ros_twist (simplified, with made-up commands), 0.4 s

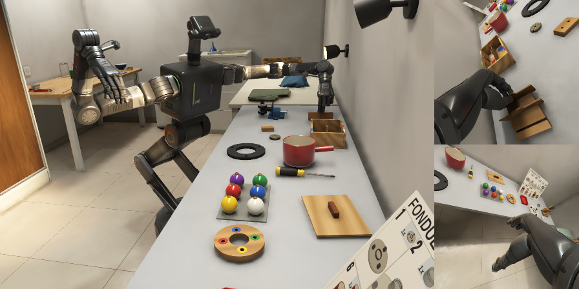R 224 -535 1082, 0 0 -100, 100 0 0, 96, tips 15 -12 123, 21 106 124, 4 106 125, -13 107 122, -28 104 102. L 515 440 855, 0 0 -100, -49 87 0, 0, tips 15 -40 125, 24 -54 126, 6 -54 126, -10 -40 65, -21 -39 59. Base. Camera 1262 -1108 1316, -65 67 -35, 73 68 -5

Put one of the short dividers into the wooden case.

right_twist: {linear: {x: 0.000, y: 0.000, z: 0.000}, angular: {x: 0.00, y: 0.00, z: 0.00}}
right_gripper: {position: 0.096}
right_thumb: {thumb_x: 0.000, thumb_y: 0.000, thumb_z: 0.000}
right_index: {index_x: 0.000, index_y: 0.000, index_z: 0.000}
right_middle: {middle_x: 0.000, middle_y: 0.000, middle_z: 0.000}
right_ring: {ring_x: 0.000, ring_y: 0.000, ring_z: 0.000}
right_little: {little_x: 0.000, little_y: 0.000, little_z: 0.000}
left_twist: {linear: {x: 0.002, y: -0.008, z: 0.149}, angular: {x: 0.00, y: 0.00, z: 0.00}}
left_gripper: {position: 0.000}
left_thumb: {thumb_x: 0.003, thumb_y: -0.011, thumb_z: -0.002}
left_index: {index_x: -0.002, index_y: 0.009, index_z: -0.002}
left_middle: {middle_x: 0.001, middle_y: 0.011, middle_z: -0.002}
left_ring: {ring_x: 0.000, ring_y: 0.000, ring_z: -0.005}
left_little: {little_x: 0.000, little_y: -0.001, little_z: -0.004}
cmd_vel: {linear: {x: 0.000, y: 0.000}, angular: {z: 0.000}}
